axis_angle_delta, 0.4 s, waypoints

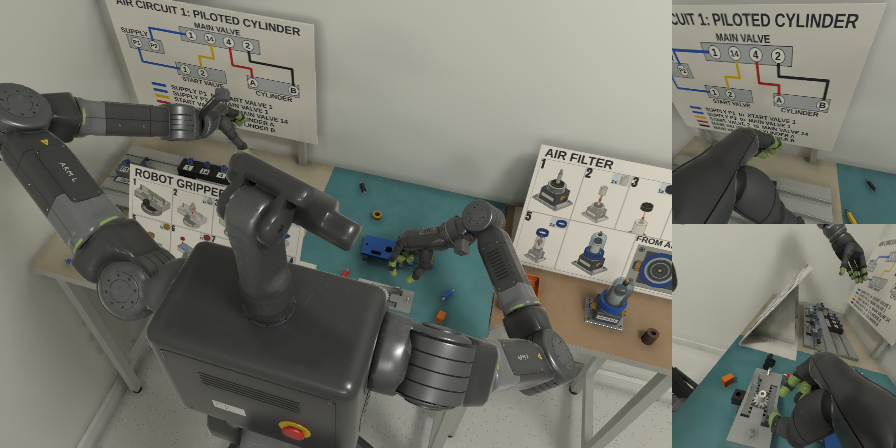R 372 -126 114, -38 18 -91, 14 98 13, 11, tips 15 29 124, 15 65 125, 6 44 74, -10 40 66, -22 39 60. L 532 302 271, 29 -51 -81, -86 -50 0, 96, tips 15 12 123, 21 -106 124, 4 -106 125, -13 -107 122, -28 -104 102. Base. Camera -355 -198 1159, 61 19 -77, 30 -95 0

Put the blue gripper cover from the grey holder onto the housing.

right position: 0.0 0.0 0.1; rotation: -0.29 0.54 0.79 0.1; gripper: 3.1; thumb: -0.1 -1.7 0.2; index: 0.0 1.9 0.2; middle: -0.1 0.5 2.2; ring: 0.0 0.0 0.0; little: 0.0 0.0 0.0
left position: 0.0 0.0 0.0; rotation: -0.93 0.38 -0.05 0.1
base: 0.0 0.0 0.0
